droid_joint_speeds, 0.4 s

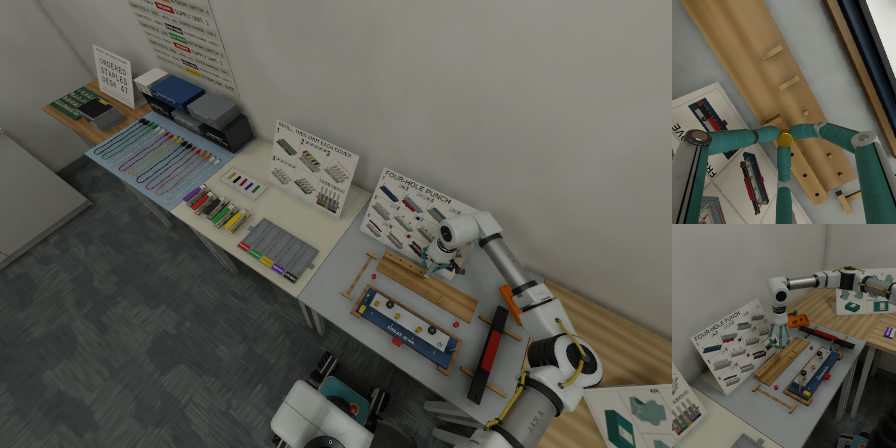R joints 89 25 -86 77 -95 91 112, 600 -38 102, 0 0 -100, -49 87 0, 12, tips 0 -11 198, 11 6 198, -10 6 198. Torso joints 312. Base. Camera 95 33 1044, 45 29 -85, 54 -84 0

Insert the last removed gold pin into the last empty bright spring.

[0.02, 0.53, 0.06, 0.83, 0.08, 0.09, 0.30, 0.95, 0.000, -0.005, 0.001, 0.007, 0.004, 0.002, -0.005, 0.002, 0.002, 0.000, 0.000, 0.000, 0.000]
